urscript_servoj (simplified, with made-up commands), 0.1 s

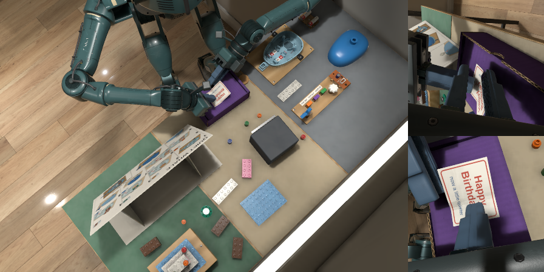R joints 80 40 -81 101 -71 64 -47, 444 -35 72, -9 62 -78, 98 19 4, 0. L joints 75 49 -85 129 -116 36 -80, 394 -6 87, 28 -78 -55, -8 55 -83, 19. Torso joints 261. Base. Camera 878 -175 1190, -27 6 -96, 38 92 -5
right: servoj([1.3968, 0.7016, -1.4139, 1.7646, -1.2468, 1.1138, -0.8247])
right: rq_move(255)
left: servoj([1.3053, 0.8493, -1.4840, 2.2517, -2.0169, 0.6266, -1.3913])
left: rq_move(210)
set_torso([0.261])
set_base([0.000, 0.000, 0.0000])

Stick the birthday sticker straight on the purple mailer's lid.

right: servoj([1.3923, 0.7004, -1.4166, 1.7622, -1.2498, 1.1114, -0.8268])
right: rq_move(254)
left: servoj([1.3002, 0.8670, -1.4743, 2.2932, -2.0372, 0.6429, -1.3608])
